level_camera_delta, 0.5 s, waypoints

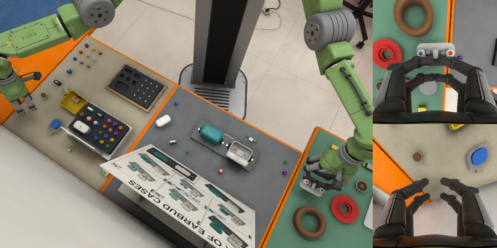R -574 792 372, -19 97 -12, 53 0 -85, 22, tips 18 -19 146, 18 19 146, -18 19 147, -18 -19 147. L 411 789 108, -16 95 -26, -85 0 53, 4, tips 19 11 131, 18 -9 131, -18 -6 130, -18 6 130. Base. Camera 853, 0 94 35, 100 0 0

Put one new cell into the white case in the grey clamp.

R537492533500509501501t500500500i500500500m500499500r500501500 L501500500500500500496t500496497i499507496m500503498r500497498 B500500500
